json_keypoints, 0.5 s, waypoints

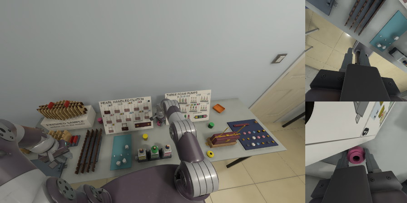R 559 -220 17, 0 0 -100, -89 -45 0, 46. L 305 363 300, 0 0 -100, 31 -95 0, 22. Base. Camera 21 -19 912, 67 -17 -73, -24 -97 0
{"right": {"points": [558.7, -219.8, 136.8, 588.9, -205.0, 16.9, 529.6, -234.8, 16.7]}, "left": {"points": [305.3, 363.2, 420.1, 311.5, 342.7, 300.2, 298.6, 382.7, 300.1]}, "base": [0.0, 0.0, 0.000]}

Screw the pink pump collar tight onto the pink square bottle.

{"right": {"points": [531.0, -235.2, 194.6, 545.9, -211.3, 74.6, 517.8, -260.0, 74.6]}, "left": {"points": [305.0, 363.2, 420.2, 311.4, 342.8, 300.3, 298.4, 382.8, 300.1]}}
